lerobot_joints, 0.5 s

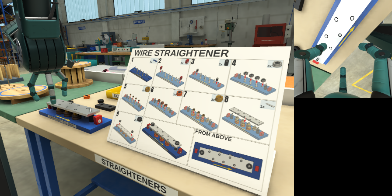R joints -105 4 105 -37 -92 -117, 56 346 100, 0 0 -100, -82 -57 0, 94, tips 0 -56 153, 48 28 153, -48 28 153. Torso joints 843. Base. Camera 86 -475 295, 39 88 -28, 91 -42 -5
{"j1.pos": -104.8, "j2.pos": 3.7, "j3.pos": 105.4, "j4.pos": -37.1, "j5.pos": -92.4, "j6.pos": -117.4, "grip.pos": 64, "thumb_x.pos": 0.0, "thumb_y.pos": -55.7, "thumb_z.pos": 152.9, "index_x.pos": 47.7, "index_y.pos": 27.6, "index_z.pos": 152.8, "middle_x.pos": -47.8, "middle_y.pos": 27.6, "middle_z.pos": 153.0, "t1.pos": 843.0, "forward.pos": 0.0, "left.pos": 0.0, "turn_left.pos": 0.0}

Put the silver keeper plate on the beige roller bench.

{"j1.pos": -105.1, "j2.pos": 3.8, "j3.pos": 105.2, "j4.pos": -37.2, "j5.pos": -92.5, "j6.pos": -117.2, "grip.pos": 64, "thumb_x.pos": 0.0, "thumb_y.pos": -55.9, "thumb_z.pos": 152.9, "index_x.pos": 48.1, "index_y.pos": 27.6, "index_z.pos": 152.8, "middle_x.pos": -48.0, "middle_y.pos": 27.9, "middle_z.pos": 153.0, "t1.pos": 843.0, "forward.pos": 8.7, "left.pos": -0.5, "turn_left.pos": -7.1}
